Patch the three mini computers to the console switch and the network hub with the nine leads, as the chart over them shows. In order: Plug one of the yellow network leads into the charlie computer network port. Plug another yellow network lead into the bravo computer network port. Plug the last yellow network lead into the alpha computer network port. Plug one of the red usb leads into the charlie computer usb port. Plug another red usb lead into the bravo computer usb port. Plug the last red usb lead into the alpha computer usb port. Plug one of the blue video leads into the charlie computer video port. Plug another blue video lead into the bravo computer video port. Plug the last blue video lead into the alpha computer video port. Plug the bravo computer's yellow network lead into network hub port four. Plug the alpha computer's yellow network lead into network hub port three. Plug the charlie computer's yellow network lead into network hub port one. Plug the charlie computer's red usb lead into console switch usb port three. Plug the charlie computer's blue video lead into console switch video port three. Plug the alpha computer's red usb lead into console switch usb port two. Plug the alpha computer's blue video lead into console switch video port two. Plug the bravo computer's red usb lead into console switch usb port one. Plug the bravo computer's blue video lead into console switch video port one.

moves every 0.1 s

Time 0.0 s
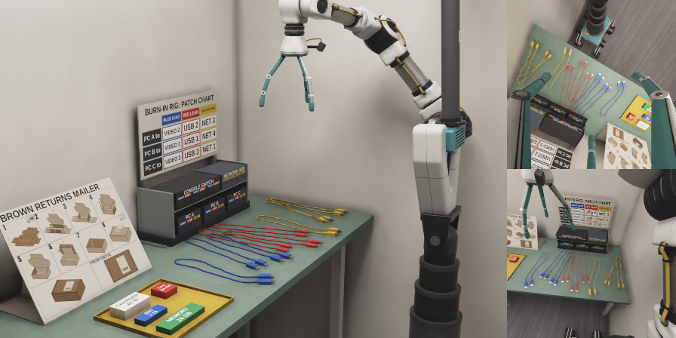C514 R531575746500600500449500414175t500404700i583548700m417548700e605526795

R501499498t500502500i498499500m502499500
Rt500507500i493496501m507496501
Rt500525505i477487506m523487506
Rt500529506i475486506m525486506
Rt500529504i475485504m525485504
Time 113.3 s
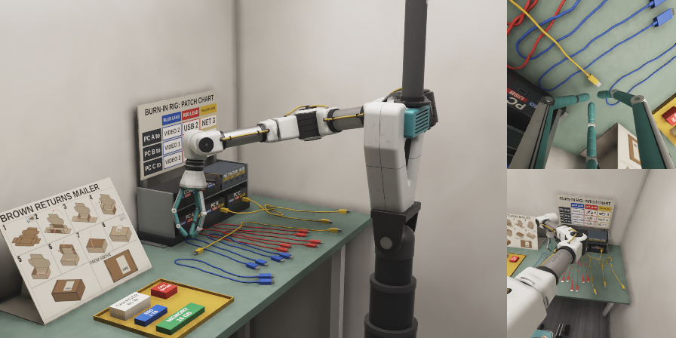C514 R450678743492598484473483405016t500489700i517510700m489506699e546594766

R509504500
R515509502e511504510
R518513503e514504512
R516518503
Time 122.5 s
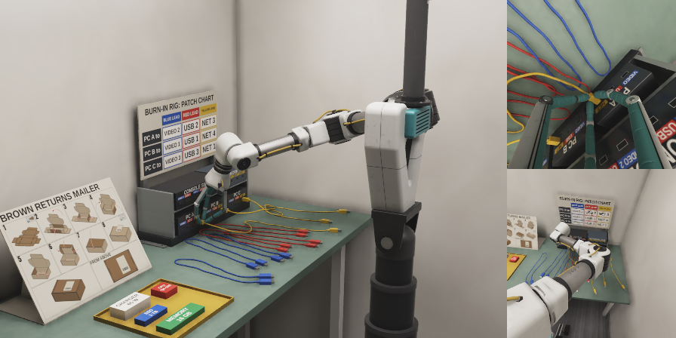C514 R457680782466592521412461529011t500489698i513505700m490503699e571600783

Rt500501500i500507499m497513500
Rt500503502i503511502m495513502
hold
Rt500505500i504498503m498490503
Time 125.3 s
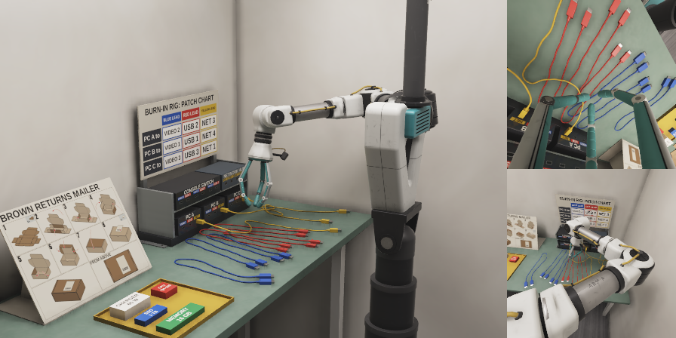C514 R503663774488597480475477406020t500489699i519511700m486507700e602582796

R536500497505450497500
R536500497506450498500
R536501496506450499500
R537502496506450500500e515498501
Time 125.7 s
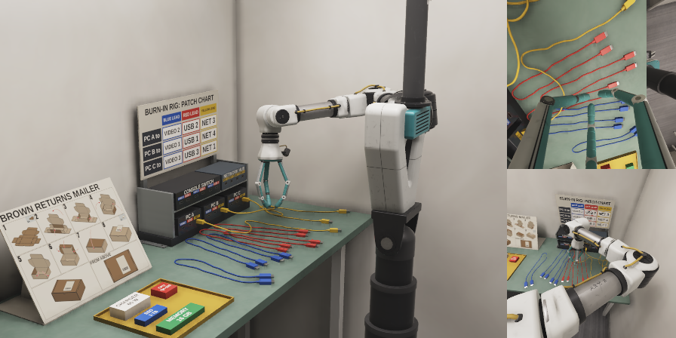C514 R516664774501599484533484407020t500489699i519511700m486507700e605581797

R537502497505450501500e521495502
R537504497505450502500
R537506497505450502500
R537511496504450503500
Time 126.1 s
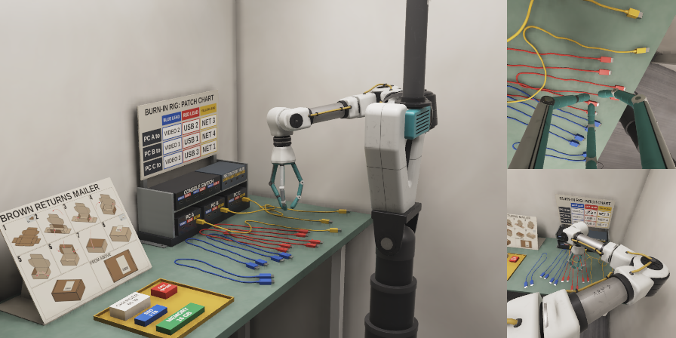C514 R529665774506600492580490440020t500489699i519511700m486507700e612580797

R537516496504451503500
R533523496503457503500
R526528497502466503500
R517529497501478502500
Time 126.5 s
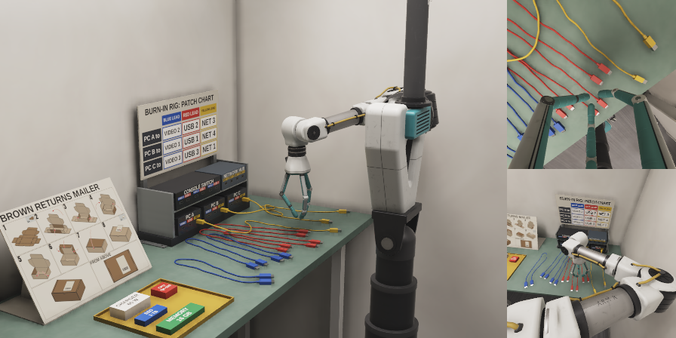C514 R539674773505600498599495485020t500489699i519511700m486507700e622582797

R509523498500488501500
R504514498
hold
R500501499
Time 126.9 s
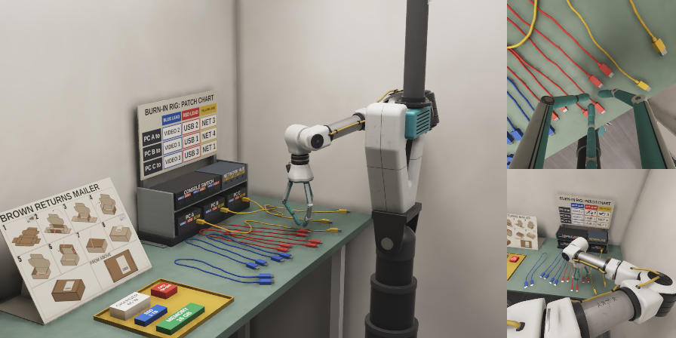C514 R541679773505600498600495492020t500489699i519511700m486507700e624584796

hold
R500499499
hold
R499500501
R497502505
R494506510
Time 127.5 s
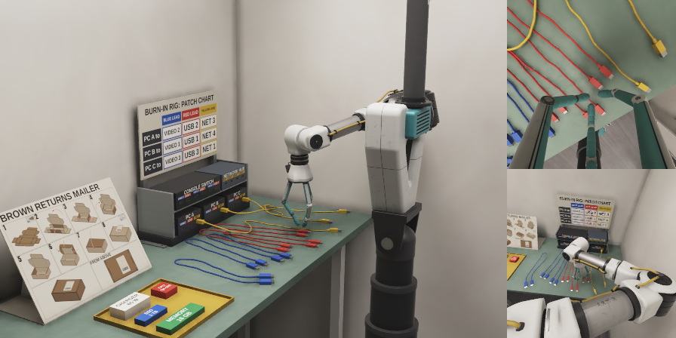C514 R540680774505600498600495491020t500489699i519511700m486507700e624585796

R492510514501500501500e496500500
R492516515
R494520512
R497522507
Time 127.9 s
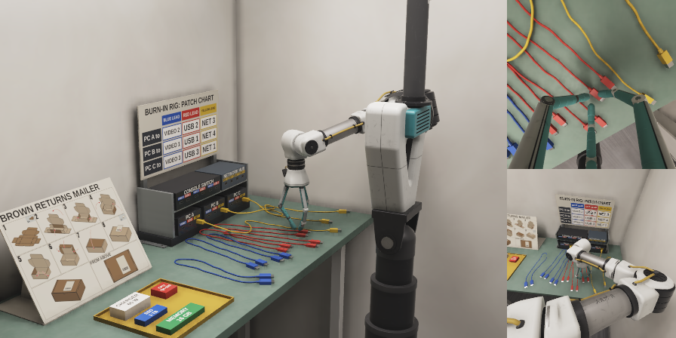C514 R538686779504600499600496491020t500489699i519511700m486507700e621585796

R499519503
R499514500
R500510499
hold
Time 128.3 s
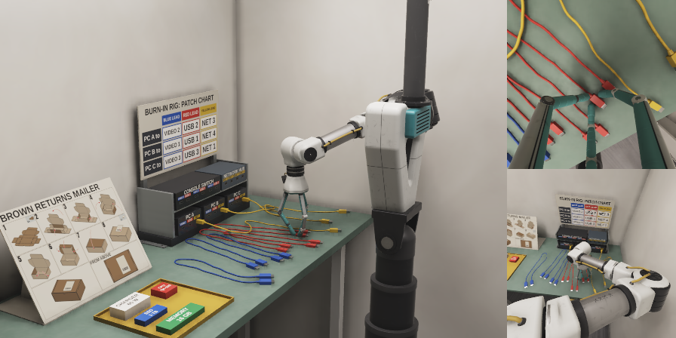C514 R537691780504600499600496491020t500489699i519511700m486507700e620588796

hold
hold
Rt500502500i498499500m502499500
Ri490495500m508496500
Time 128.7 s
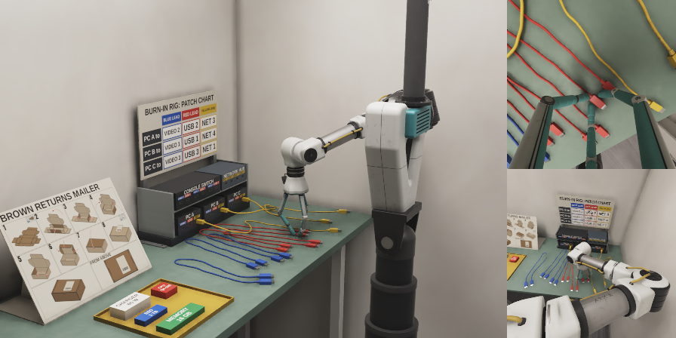C514 R537691780504600499600496491017t500490699i518510700m487507700e620588796

hold
hold
Ri488494497m509496498
Ri483491495m513495496
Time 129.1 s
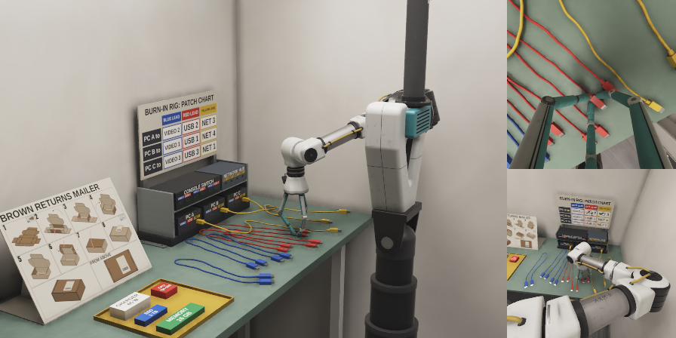C514 R538691780504600499600496491012t500490700i514508701m490504701e620588796

Ri479490494m517494495
Rt500502500i478489492m521495493
Rt500504499i476489490m524496491
Rt500506499i476491491m527498490
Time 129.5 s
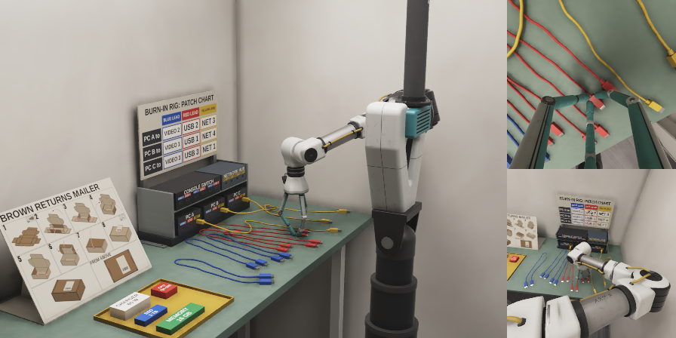C514 R538691780504600499600496491010t500490700i514506701m491502701e620588796

hold
hold
Rt500501499i494499498m505501498
R500500499t500502498i491498496m507502497
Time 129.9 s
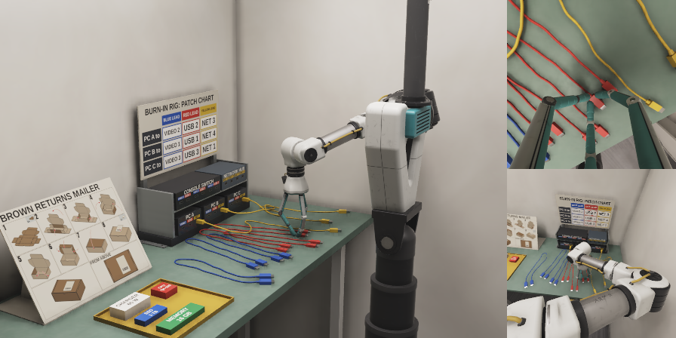C514 R537691780504600499600496491011t500490700i514507701m490503701e620588796

R500499499i487497494m511502496
R500494499t500503498i483495493m515502494
R500487499t500503499i479493492m519500493
R499474501500502500500t500503500i476491492m522499493
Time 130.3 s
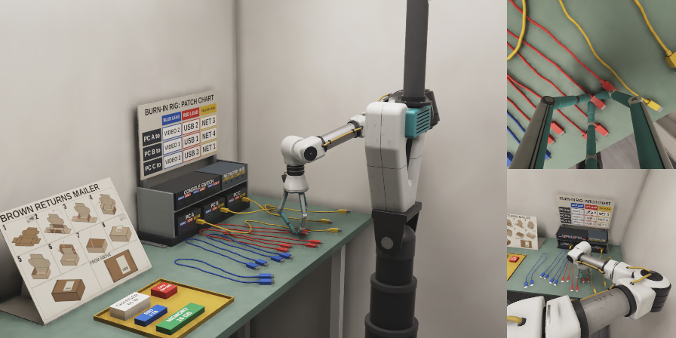C514 R537689780504600499600496491011t500492699i514508700m491504699e620588796

R497463504500506500500
R494457509500518499500
R493458514499531499500
R491464517499542498500e499486502
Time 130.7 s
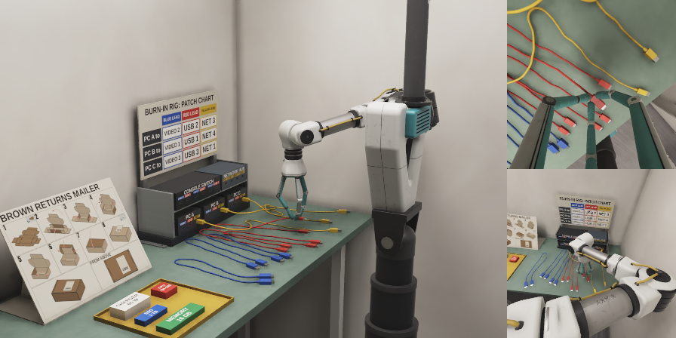C514 R535676784504600498595496468010t500492699i514508700m491504700e621584797

R490470519499547499500
R489477520499548498500
R488481522499547499500
R488485524499547499500
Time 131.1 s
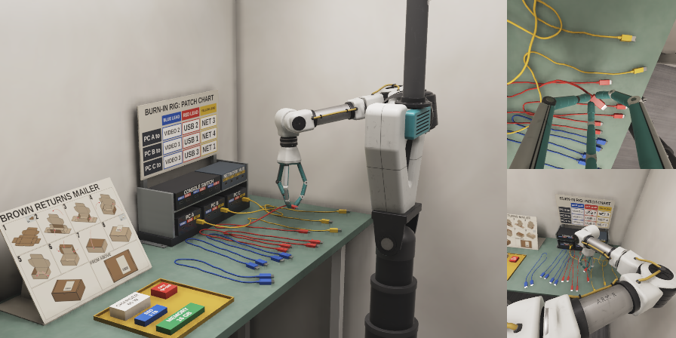C514 R531668791503600494562493422010t500492699i514508700m491504700e620580797

R487488525499547499500
R487490525499547500500
R486493525499547500500
R486495525499547500500e494498500
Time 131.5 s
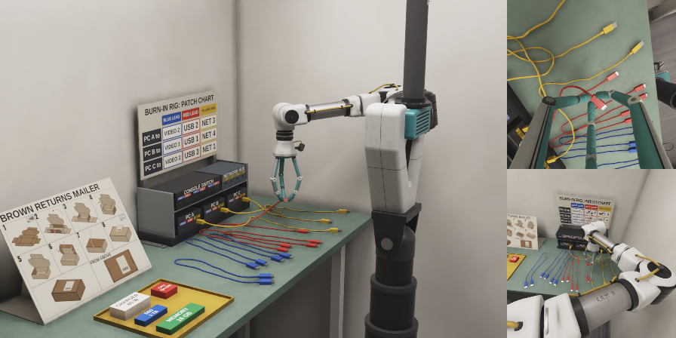C514 R526665800500600491511491401010t500492699i514508700m491504700e618580797

R486497525499547500500
R486498526499547501500
R486501525499547501500
R486502524500547502500
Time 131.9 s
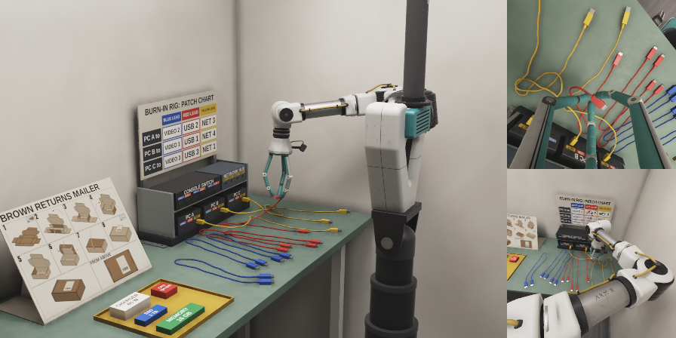C514 R521666810494599491457490410010t500492699i514508700m491504700e615580797

R485504524500547501500
R484505523500547501500e490503499
R484507522500547502500e486503500
R483508521500547502500e488503499
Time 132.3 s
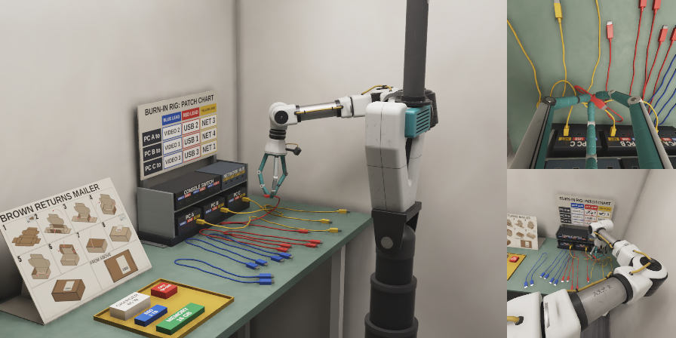C514 R515668818489599496416488447010t500492699i514508700m491504700e612582797

R483510520500548502500
R482511519500549502500
R480514518500548502500
R476517519501544502500
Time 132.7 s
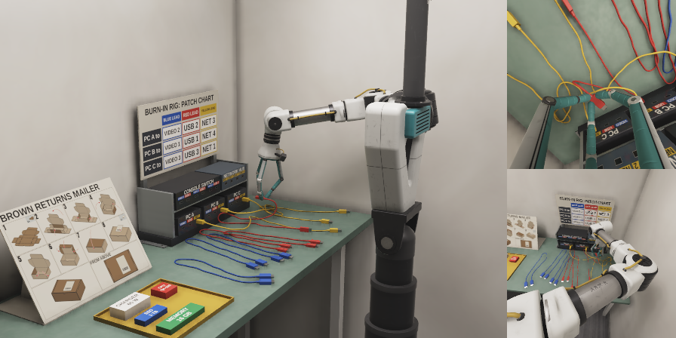C514 R508673826487599502401487501010t500492699i514508700m491504700e606584796

R472520519501538502500
R470519519501525501500
R471517517500514500500e457509489
R478512513501505500500
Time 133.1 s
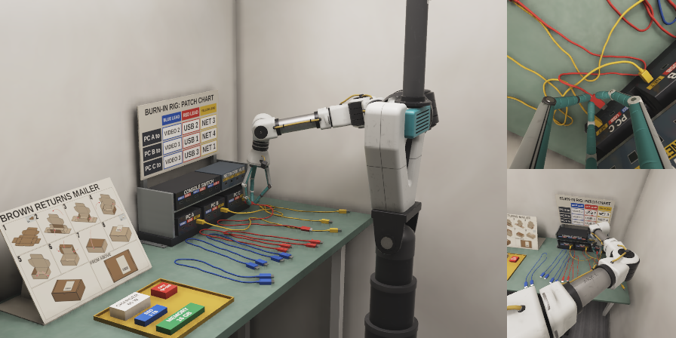C514 R498680833488599506405486529010t500492699i514508700m491505700e593589794

R484506508
hold
hold
R500499500
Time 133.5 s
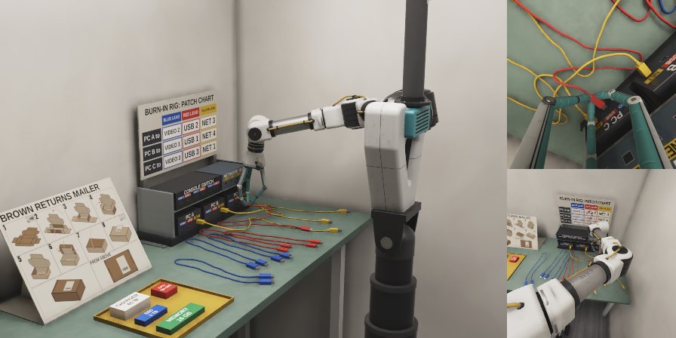C514 R495681835487599507406486530010t500492699i514508700m491505700e587589792

hold
hold
hold
R500498498499501499500
R500498499498503498500
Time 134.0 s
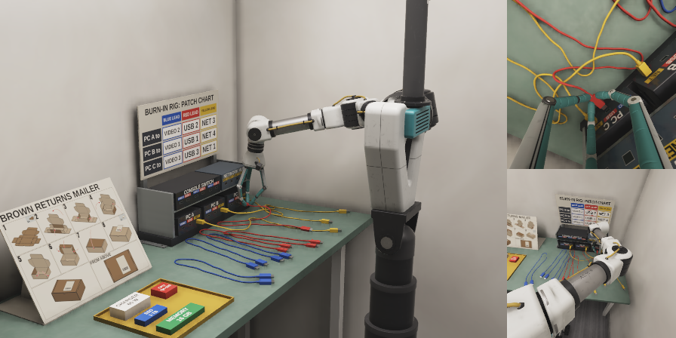C514 R495681835487599507406486530010t500492699i514508700m491505700e587589792

R499497500497504498500
R499498500498504498500
hold
R500498498
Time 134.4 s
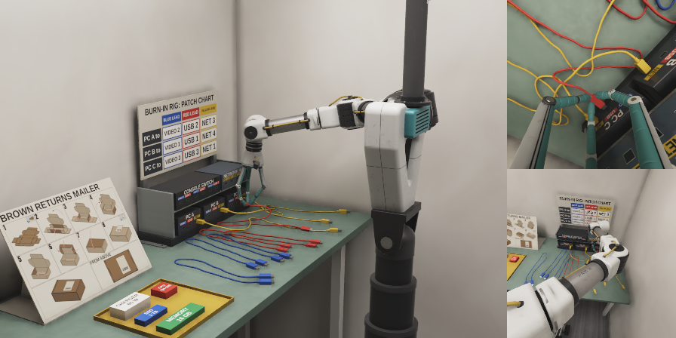C514 R495681835490599504407489534010t500492699i514508700m491505700e583589791

hold
R500498499500500500500
hold
hold
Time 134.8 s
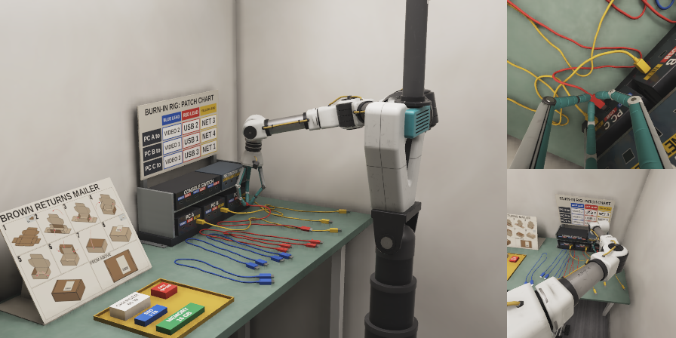C514 R495681836490599504407489534010t500492699i514508700m491505700e583589791

R500498499500500501500
R500497499
R499497500
R497498500500500501500
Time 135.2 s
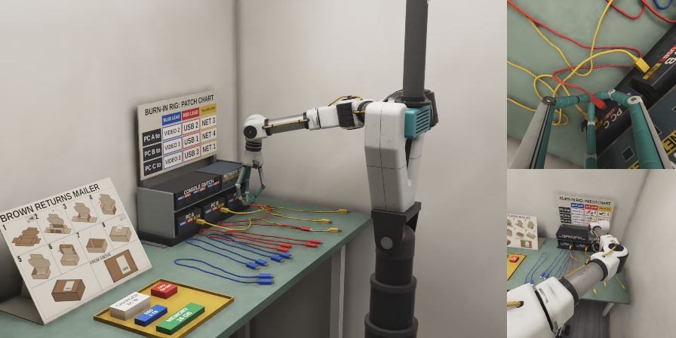C514 R494681836489599504407489534010t500492699i514508700m491505700e583589791

R496498501
R496498501
R497496501
R497495500
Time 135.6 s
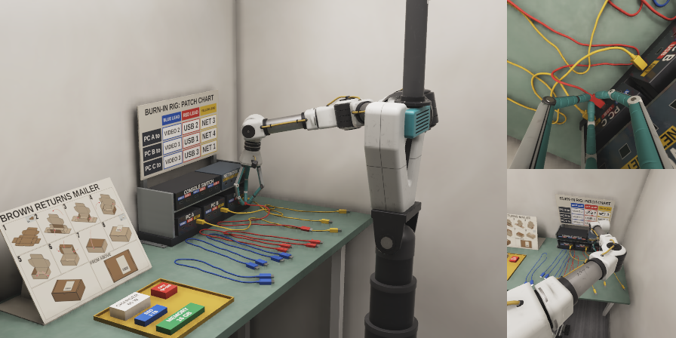C514 R493680837489599504407488534010t500491700i514507700m491504700e581590790

hold
hold
Rt500501500i493498499m505499499
Ri489497498m507498499
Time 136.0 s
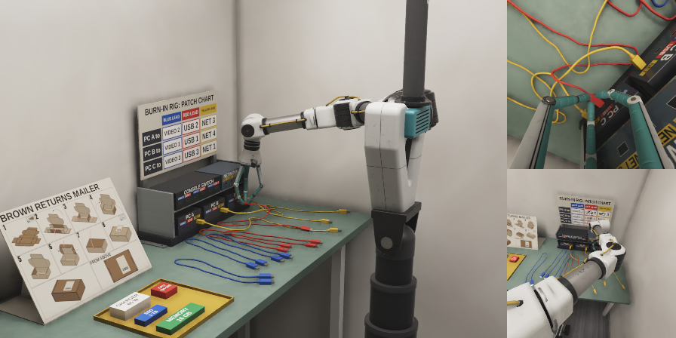C514 R493680837489599504407489534011t500491700i515507701m490504701e580589790

Ri485496496m511498498
Rt500515495i480496493m515498496
Rt500522492i476495492m518499494
Ri474495491m521499492
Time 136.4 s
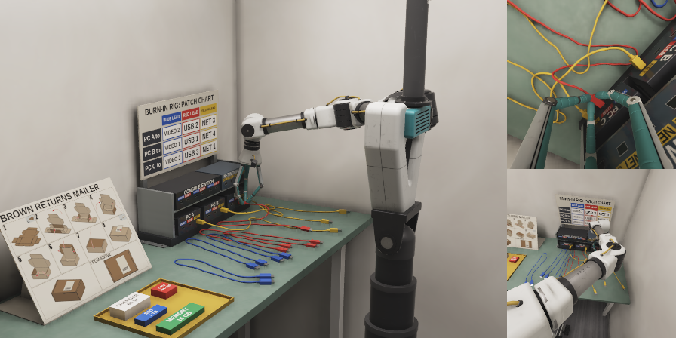C514 R493680837489599504407489534009t500494699i514508701m491505701e580589790

Ri473494490m522499491
Rm523498491
Ri474492490m525496490
Ri475491490m527494489
hold
